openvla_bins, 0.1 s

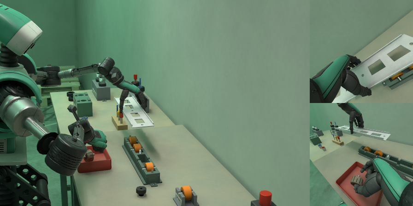R -254 175 1883, -36 60 71, 82 -16 55, 27, tips 15 17 124, 15 76 125, 6 44 74, -10 40 65, -21 39 59. L -98 27 2084, 1 96 28, -97 8 -24, 84, tips 15 2 125, 21 -97 125, 4 -97 125, -13 -97 122, -27 -94 108. Base. Camera 796, 1 -96 -30

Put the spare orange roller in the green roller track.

134 124 120 126 130 128 73 128 128 128 128 128 128 128 128 128 128 128 128 128 128 128 128 128 128 128 128 128 183 128 128 128 128 128 128 128 128 128 128 128 128 128 128 128 128 128 128
